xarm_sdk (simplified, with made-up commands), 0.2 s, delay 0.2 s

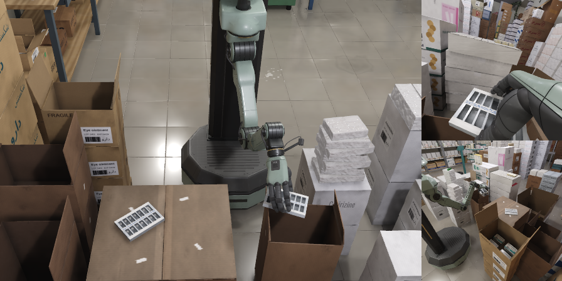R 772 131 681, 28 32 -90, 93 -32 18, 103, tips 19 -4 149, 27 116 152, 5 120 150, -16 120 145. Camera 1915 -251 1961, -76 5 -65, 4 100 3
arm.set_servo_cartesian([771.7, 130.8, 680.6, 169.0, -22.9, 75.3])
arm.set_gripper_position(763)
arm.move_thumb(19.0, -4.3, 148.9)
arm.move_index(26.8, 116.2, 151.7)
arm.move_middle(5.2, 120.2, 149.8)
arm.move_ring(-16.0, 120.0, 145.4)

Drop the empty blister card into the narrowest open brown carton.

arm.set_servo_cartesian([748.6, 205.6, 620.8, 166.0, -20.6, 87.6])
arm.set_gripper_position(646)
arm.move_thumb(19.0, 5.7, 149.9)
arm.move_index(26.9, 117.0, 152.0)
arm.move_middle(5.8, 113.5, 150.4)
arm.move_ring(-16.0, 117.2, 146.0)
